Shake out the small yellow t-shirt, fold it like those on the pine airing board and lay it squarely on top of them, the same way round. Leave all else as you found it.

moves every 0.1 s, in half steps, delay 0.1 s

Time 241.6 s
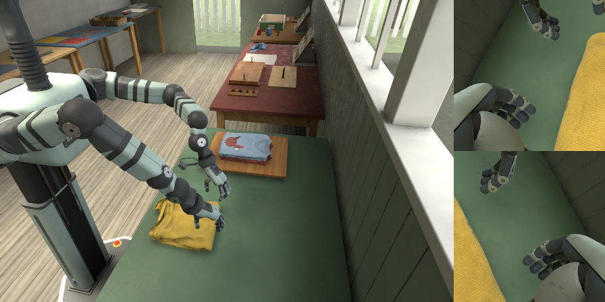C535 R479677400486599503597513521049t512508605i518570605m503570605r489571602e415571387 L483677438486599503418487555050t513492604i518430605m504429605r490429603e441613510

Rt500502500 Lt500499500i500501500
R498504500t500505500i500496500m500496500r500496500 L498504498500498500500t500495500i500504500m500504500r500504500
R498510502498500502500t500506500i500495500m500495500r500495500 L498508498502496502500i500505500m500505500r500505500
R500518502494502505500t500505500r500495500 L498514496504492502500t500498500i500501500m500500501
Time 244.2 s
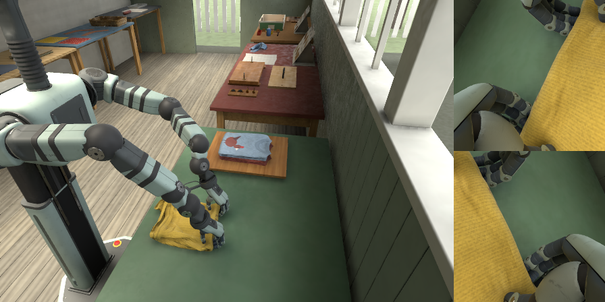C535 R480699401477597496596524517021t513521605i518555606m503554605r490556602e421591393 L483698436480598509411478539029t513483604i518440605m504443605r490444603e439621497

Rt500506500i500493500m500495500r500495500 Lt500495500i500503500r500506500
Rt500507500i500493500m500494500r500495500 Lt500494500i500503501m500505500
R496502500t500508499i500492499m500494499r500495500 Lt500494500i500503501m500505500r500505500
Rt500504499i500492499m500494500r500495500 Lt500493499i500504500m500505500r500506500
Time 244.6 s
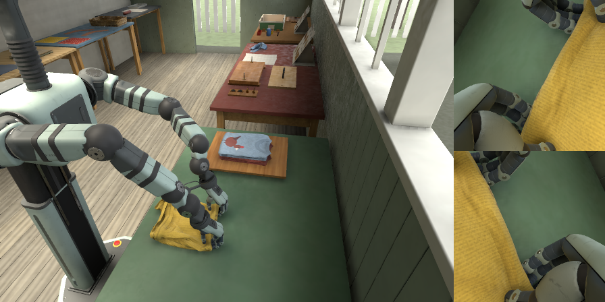C535 R479699401476597496596524517013t513523606i518549606m503549606r490550602e421591393 L483698436480598509411478539023t513481605i518443605m504447605r490450602e439621497

Ri500492499m500494500r500494500 Lt500492500i500506500m500505500
Ri500493498m500494500r500494500 Lt500494500i500506500m500505500r500505500
Rm500493499r500494500 Lt500497500i500506500m500506500r500506500
Rt500515496i499494498m500497498r500495500 Lt500497499i500507500m500506500r500506500
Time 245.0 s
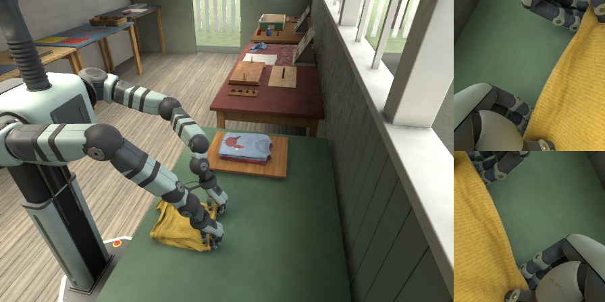C535 R479699401476597496596524517008t513522606i518543606m503543606r489543603e421591393 L483698436480597509411478539016t513479606i518448606m504452606r490456603e439621497

Rt502530489i498487494m501494495 Li500507499m500506499
Rt504541480i497480489m502491493 Li500508499m500507499
Rt505540479i498478488m502489494 Li500508498
hold
